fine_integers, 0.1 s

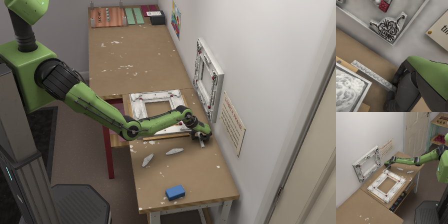R 621 -445 3, 0 -1 -100, 79 -62 0, 12, tips 18 28 106, 18 66 107, 6 44 74, -10 40 66. Base. Camera -374 -1118 1171, 57 52 -64, 69 -72 3
62096,-44544,257,28223,13704,-97,1152,1784,2817,10610,1756,6574,10743,646,4364,7422,-984,4029,6599,0,0,0

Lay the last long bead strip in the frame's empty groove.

62137,-44605,-9,28208,13670,-123,784,1784,3065,10609,1756,6326,10742,645,4298,7377,-983,3959,6535,-10,1,4
